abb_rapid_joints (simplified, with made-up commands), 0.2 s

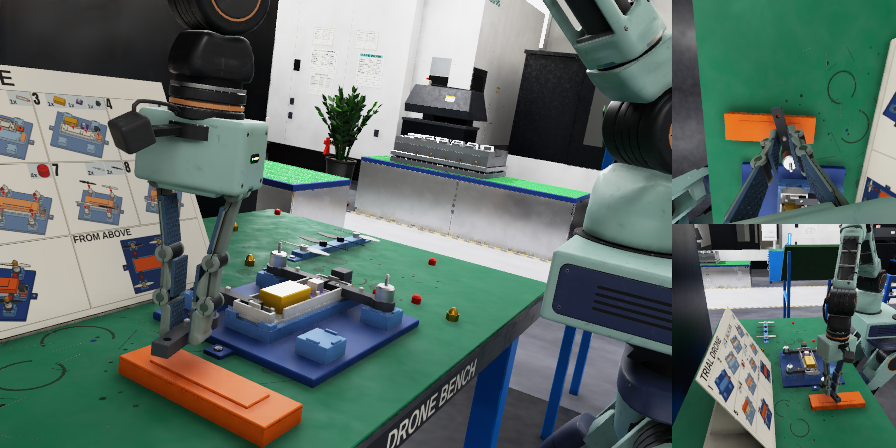R joints -42 42 19 88 -16 51 -41, 352 453 71, 0 1 -100, 96 28 0, 15. Torso joints 343. Base. Camera -10 855 287, 47 -86 -21, -85 -50 13
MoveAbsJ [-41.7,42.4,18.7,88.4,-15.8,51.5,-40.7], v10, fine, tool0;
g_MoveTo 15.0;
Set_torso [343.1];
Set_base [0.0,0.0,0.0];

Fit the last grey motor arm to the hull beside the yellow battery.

MoveAbsJ [-43.2,38.6,14.5,93.8,-12.2,48.9,-25.7], v150, fine, tool0;
g_MoveTo 9.3;
Set_base [-0.1,-0.2,0.0];
